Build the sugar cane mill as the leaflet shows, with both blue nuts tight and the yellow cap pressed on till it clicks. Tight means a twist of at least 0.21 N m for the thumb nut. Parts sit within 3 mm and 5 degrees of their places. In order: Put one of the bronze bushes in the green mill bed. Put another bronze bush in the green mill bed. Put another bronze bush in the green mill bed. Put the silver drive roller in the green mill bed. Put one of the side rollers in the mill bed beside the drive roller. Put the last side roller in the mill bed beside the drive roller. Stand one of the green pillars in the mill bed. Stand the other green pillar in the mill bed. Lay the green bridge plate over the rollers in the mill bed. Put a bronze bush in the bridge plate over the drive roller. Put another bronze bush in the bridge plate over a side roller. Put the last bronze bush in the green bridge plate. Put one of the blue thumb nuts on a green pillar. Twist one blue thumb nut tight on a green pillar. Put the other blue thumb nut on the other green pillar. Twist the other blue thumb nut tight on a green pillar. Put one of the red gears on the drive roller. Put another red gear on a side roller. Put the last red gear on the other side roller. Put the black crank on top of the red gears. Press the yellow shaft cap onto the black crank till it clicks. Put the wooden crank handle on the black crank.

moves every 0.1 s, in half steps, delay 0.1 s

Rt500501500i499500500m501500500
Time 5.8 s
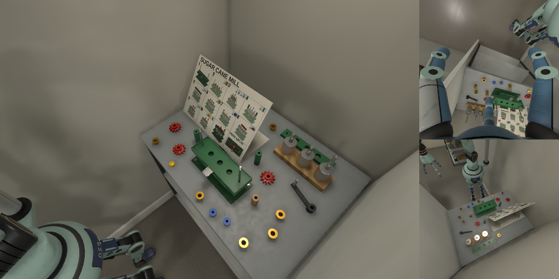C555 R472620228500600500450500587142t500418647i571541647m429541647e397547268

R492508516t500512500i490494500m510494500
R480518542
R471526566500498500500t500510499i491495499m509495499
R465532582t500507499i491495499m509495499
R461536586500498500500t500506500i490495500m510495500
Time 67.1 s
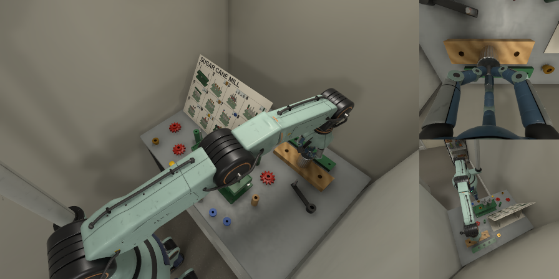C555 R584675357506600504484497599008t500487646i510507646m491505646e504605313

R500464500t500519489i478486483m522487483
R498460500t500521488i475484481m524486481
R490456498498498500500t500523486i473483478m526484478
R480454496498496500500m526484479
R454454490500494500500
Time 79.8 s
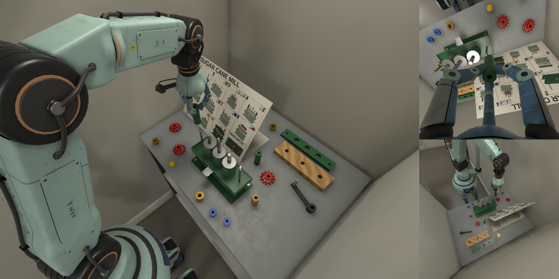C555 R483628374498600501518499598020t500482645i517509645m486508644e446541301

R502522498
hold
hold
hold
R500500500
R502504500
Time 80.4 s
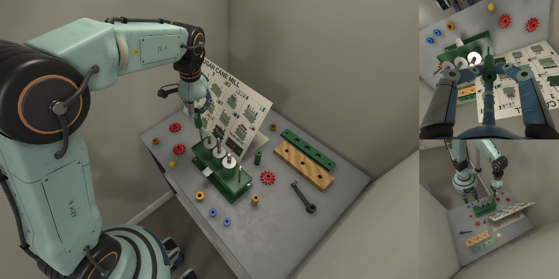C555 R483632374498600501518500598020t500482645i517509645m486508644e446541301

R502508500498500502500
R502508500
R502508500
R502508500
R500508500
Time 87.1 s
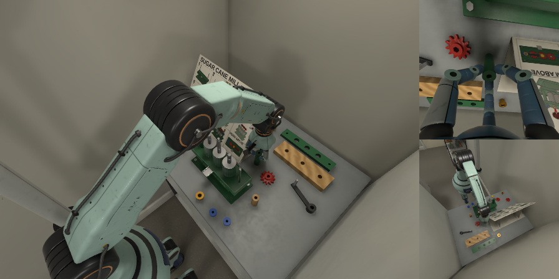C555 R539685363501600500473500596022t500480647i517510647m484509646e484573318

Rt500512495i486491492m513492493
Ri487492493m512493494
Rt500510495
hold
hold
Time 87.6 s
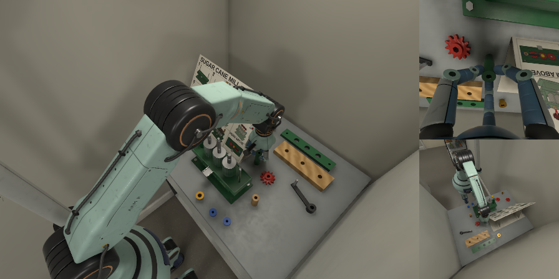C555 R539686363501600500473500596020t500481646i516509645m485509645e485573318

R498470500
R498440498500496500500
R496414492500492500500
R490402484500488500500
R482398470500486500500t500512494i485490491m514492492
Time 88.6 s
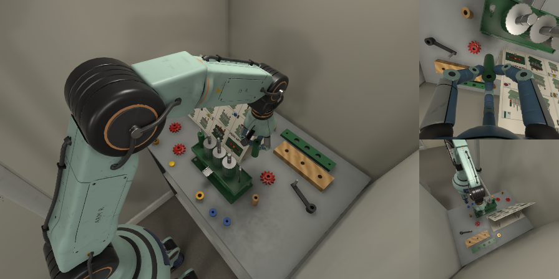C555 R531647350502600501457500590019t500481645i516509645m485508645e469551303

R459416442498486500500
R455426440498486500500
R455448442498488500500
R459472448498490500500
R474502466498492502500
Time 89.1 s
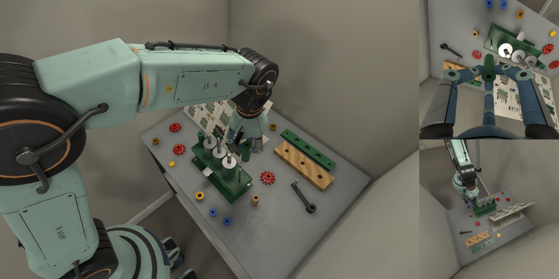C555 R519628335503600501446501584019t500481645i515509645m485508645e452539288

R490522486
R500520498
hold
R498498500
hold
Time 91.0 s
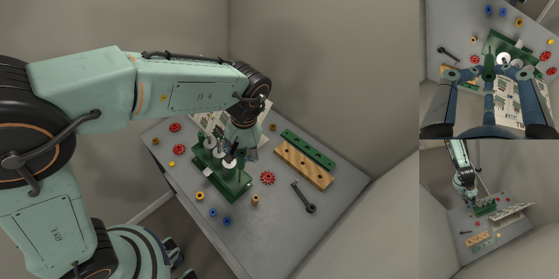C555 R517634333502600500444501583019t500481645i516508645m486508645e450538287

R500508502
R500508500
R500508500
R500510500
R500510500
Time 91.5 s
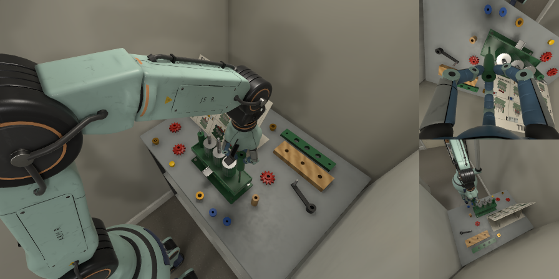C555 R517637333501600500444501583019t500481645i516508645m486508645e452538287

R500506500
hold
hold
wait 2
R498522500
R498544498
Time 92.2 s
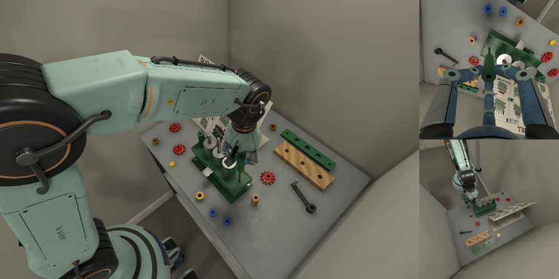C555 R517638333501600500444501583019t500481645i516508645m486508645e452539288

R500552500
R500552500m516489490
R500552498
R498552498
R498550500
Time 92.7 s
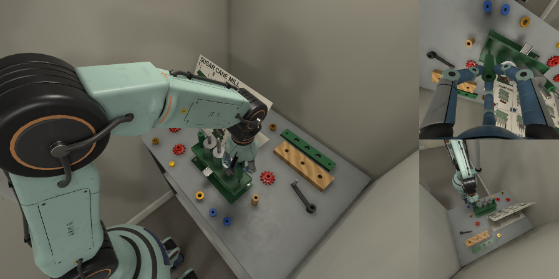C555 R517652333501600500444501583019t500481645i516508645m486508645e457541291

R498548500498500498500
R500536498
R500524498t500513494i486491492m512492493
R500512498t500504498i495497498m504497498
Rt500499500i501500500m499500500
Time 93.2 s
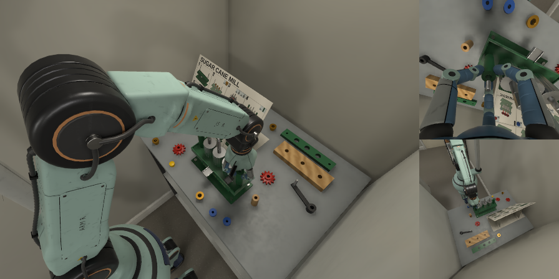C555 R517664333501600499444502583019t500481645i516508645m485508645e462544295

Rt500497500i503501500m498501500
Rt500496500i504501500m497502500
hold
Rt500499500
Rt500499500i502502500m498502500
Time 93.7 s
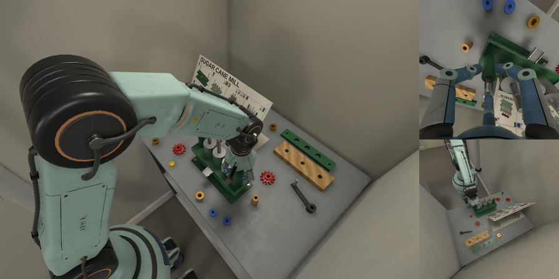C555 R517664332501600499444502583028t500477645i520510646m481510645e462545295

R500496500t500499501i502502501m497502501
R500474500t500498501i502502501m497502501
R500452500t500493501i506505501m493504501
R500436502502510500500t500481500i516510500m483510500
R504432504504522498500t500471500i525515500m475515500
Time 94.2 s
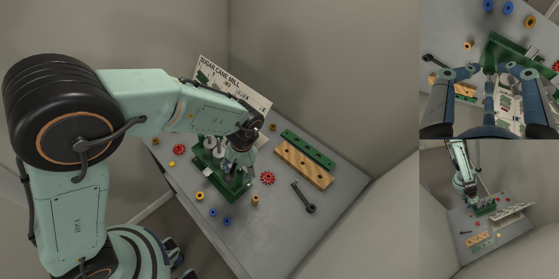C555 R516657332502600499445502583041t500471647i525514647m476514646e460543293

R518432512508538494500t500471500i526515500m474515500
R538440524512552492500
R560468537514560492500
R576504547516564492500
R587528553518568492500
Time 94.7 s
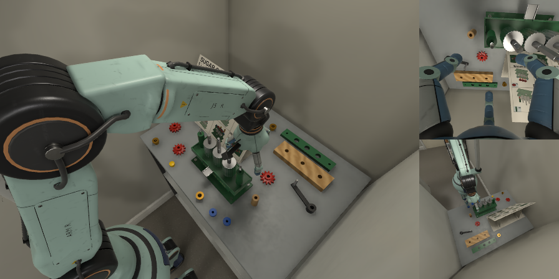C555 R527643339509599506486495599106t500439647i553530647m447530647e457541291

R587540553522570494500
R585550549524570494500
R582554545526568494500
R582558545528568496500
R582560545530568498500
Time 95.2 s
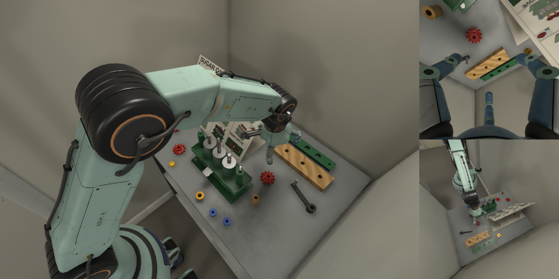C555 R550655353521596516548475584107t500438647i553531647m447531647e472552300

R582558545532568500500
R582556547534566502500
R584556547534566502500
R584556547536564504500
R583556549538564504500
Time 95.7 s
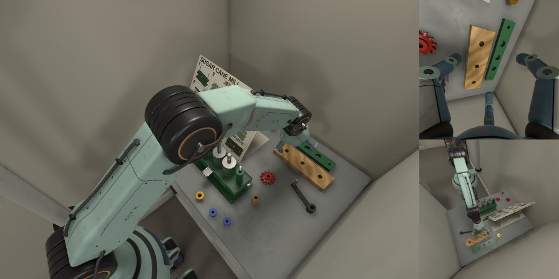C555 R573671366533591526587460529107t500438647i553531647m447531647e487569309

R582556547540562506500
R578556545540560508500
R572556541538554508500
R552552531530538504500
R530546520518522502500
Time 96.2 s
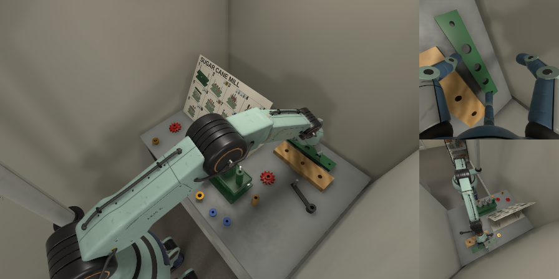C555 R594685378543583535589468466107t500438647i553531647m447531647e500594315

R512526508508510500500
R502510502
hold
hold
hold
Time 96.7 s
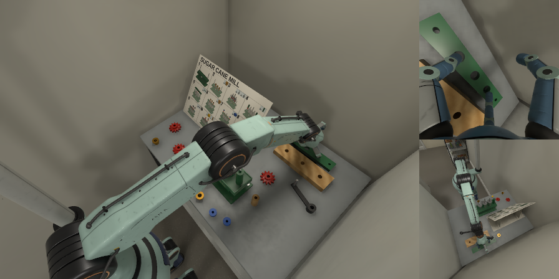C555 R597690380545581537586471458107t500438647i553531647m447531647e502602316

R502504502
R504508502
R504510500502500498500
R506508500
R506508500
R504510502
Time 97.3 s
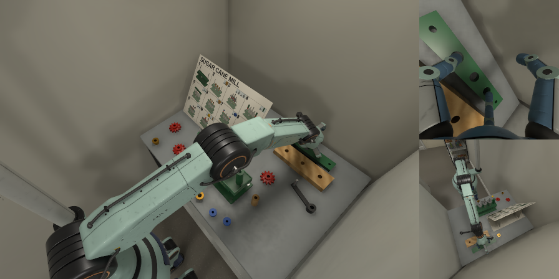C555 R598692380546580537586470458107t500438647i553531647m447531647e502604316

R502512502
R500512500
R500510500
R500510500
R500510500
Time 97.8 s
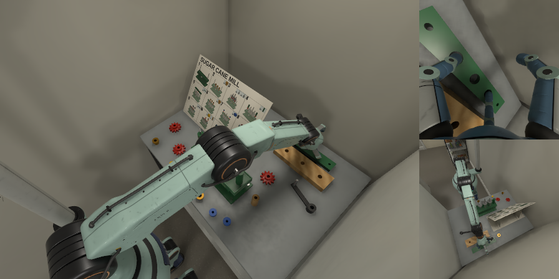C555 R599695380546580537586470458107t500438647i553531647m447531647e503607316

R500510500
hold
hold
R500500500
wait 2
Rm498500500
hold
Rm497499500
R494500496
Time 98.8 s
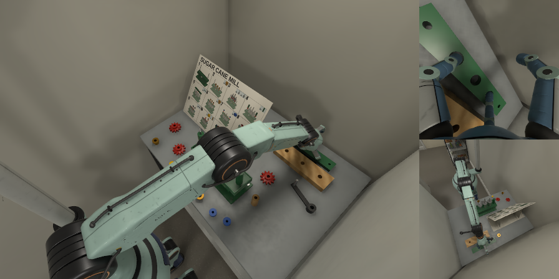C555 R599696381546580537586470458106t500439647i553531647m448531647e503608317

R486500492
R478502488
R476502488
R480502490m497499500
Rt500499499
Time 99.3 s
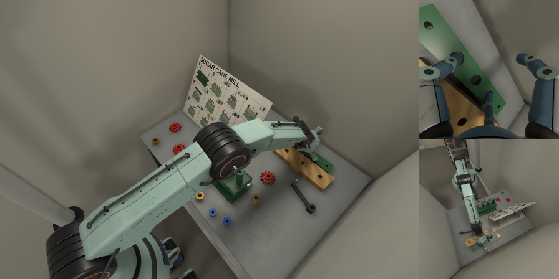C555 R595696378546580537586470458106t500439647i553531647m447531647e502602316

hold
hold
R500480500498500504500
R500460502494500508500
R504454502490500516500m500500499
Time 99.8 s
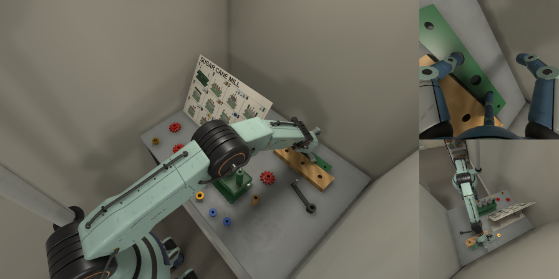C555 R593695378545581537586471459107t500439646i553531647m446530647e501600316

R504470502484500522500t500500501m502501500
R508502504484500520500
R508526506488500514500
R504524504
R502508500498500502500
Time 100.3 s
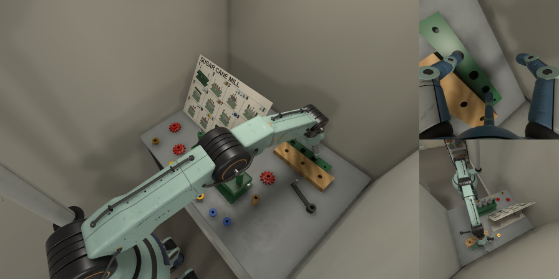C555 R594691378532591526590480462107t500438647i553531647m447531647e503611317

R500500500
hold
hold
R500504498
R500510498500502498500
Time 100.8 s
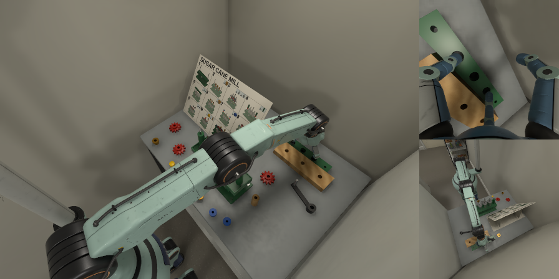C555 R595692378531592526590480462107t500438647i553531647m447531647e504614318

R500512498
R498512498
R500510498
R500510500
R500512500
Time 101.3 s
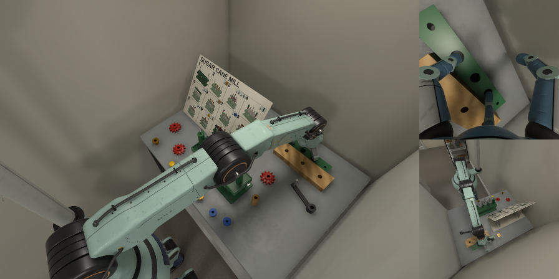C555 R594695378532591525590479461107t500438647i553531647m447531647e504614318

R500512500
R500512500
R500510500
R500508500
R500500500
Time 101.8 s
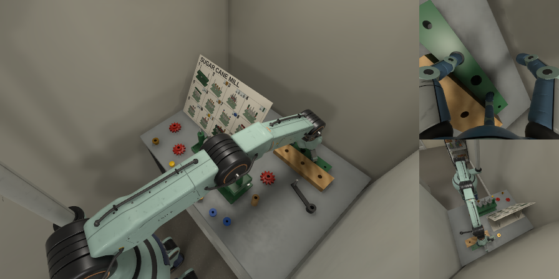C555 R594698378532591525590479461106t500439647i553531647m448531647e504616318

hold
Rm498500500
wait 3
R500502498t500503500i498499500m500499500
Rt500504500i496498500m503497500
R498502498t500512500i485492500m514491500
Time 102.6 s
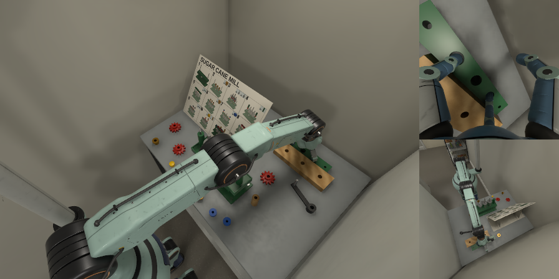C555 R594698378532591525590479461104t500440647i552530647m449531647e504616318

Rt500519499i476486498m524486498
Rt500521498i475486496m525485496
Rt500522497i480488495m527481494
Rt500526496i487492496m526476493
Rm524474492
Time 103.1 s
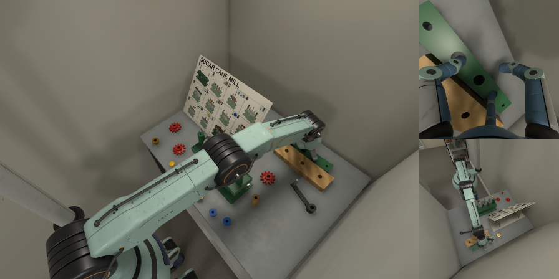C555 R594698378532591526590480461072t500447647i523513643m458532647e504616318

Ri498499499m523473492
hold
Rm522471492
hold
hold
R500496498m521470492
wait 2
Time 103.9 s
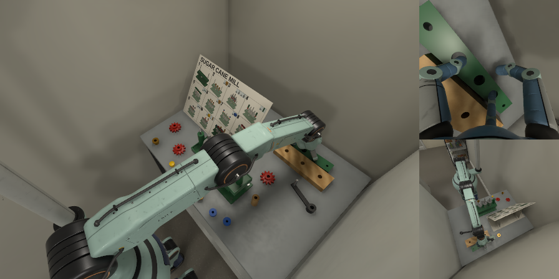C555 R594698378532591526590480461069t500447647i519511641m458532647e504616318

hold
R498474500
R496450496
R490434480i500500501m521469492
R482432458500498502500
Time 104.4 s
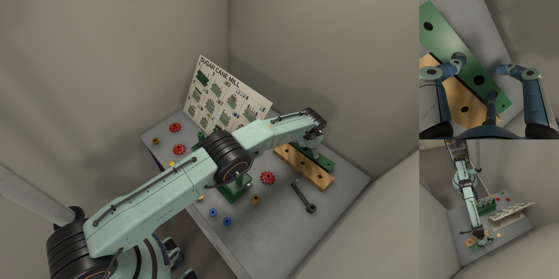C555 R594693377532591526590479461069t500447647i519511641m458532647e503611317

R471440434498496502500
R461456416498496502500
R455470408498496504500
R451476409498496504500m521469492
R449484409498496502500
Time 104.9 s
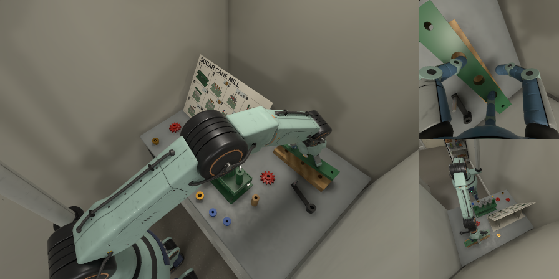C555 R586680360531591526591480464069t500447647i519511642m457531647e498583308

R447492409498496502500
R447504411498496504500
R447514411m521469492
R447528413496496504500
R449538417
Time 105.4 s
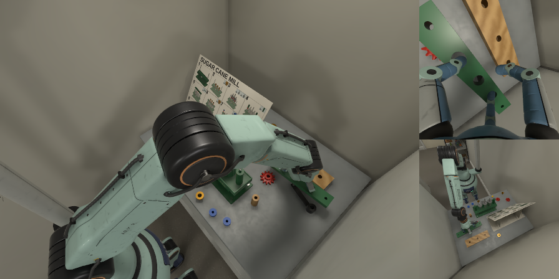C555 R571680335529592527592481467070t500447647i519511642m456531647e491566296

R451548425498496504500
R457552434
R472550454498498502500
R484542476
R492524492
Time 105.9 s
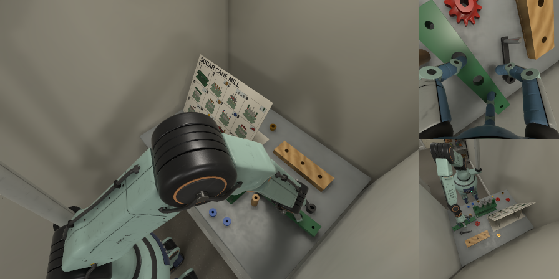C555 R560692317527592527594482470070t500447647i519511642m455530647e493565289

R496506496
R498500498
hold
hold
Rm522469493
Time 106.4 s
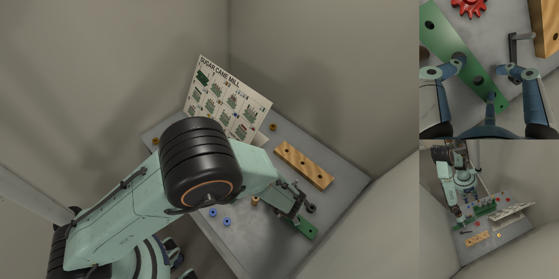C555 R559696316526593527594482470070t500447647i519511642m455530647e495567289

hold
R498500500
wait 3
R498500498498500500500
R500502500496500500500
R502506500
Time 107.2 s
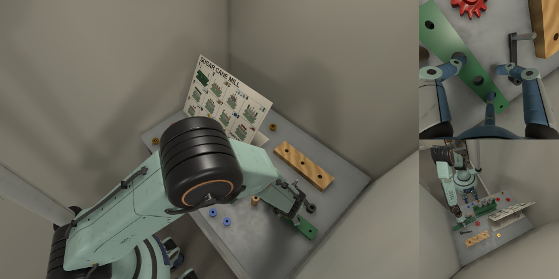C555 R559696316527593527594482470070t500447647i519511642m454530647e495567289

R502506500498500502500
R500506500
R500504500
R498504498
R498506498
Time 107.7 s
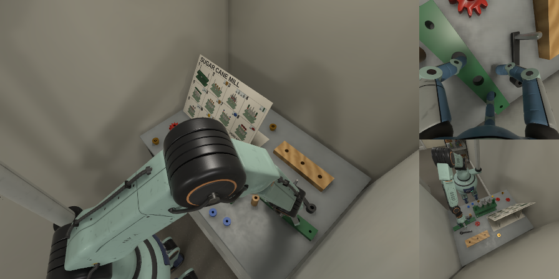C555 R560698316526593525594482471070t500447647i519511642m454530647e496569290

R500498500
hold
R500498500
hold
hold
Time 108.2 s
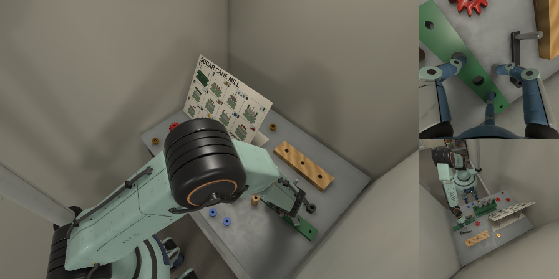C555 R560699316526593525594482471070t500447647i519511642m454530647e496569290

hold
Rt501523497m523471493
R498500500t500511499m512489499
Rt500499500m499500500
Rt500498500i502501500m498501500
Rt500496500i504502500m496501500
Rt500489500i518510503m489503500
Rt500486500i529517504m486503500
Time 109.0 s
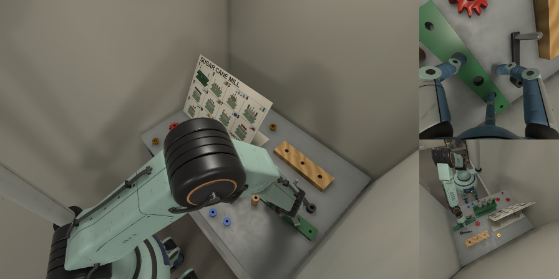C555 R560699317526593525594482470075t500445647i521512642m452533647e496569290

Rt500487499i526515503m486503499
Ri517510501m488502498
R498502500500500500500t500491498m488503497
hold
R500490500500498500500t500492498m490505497
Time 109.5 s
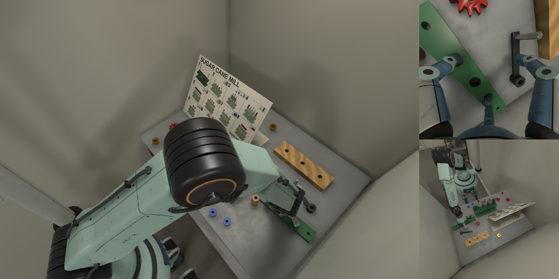C555 R560698316526593525594481471110t500435647i551529647m443532648e496569290

R500472500498492500500t500502500i501501500m501501499
R502460502490476500500t500504500m504502499
R502464502478456502500t500507501i499500500m506501500
R502472502472444504500t500513500i490494500m511495500
R502474502472438506500t500510500m511494500
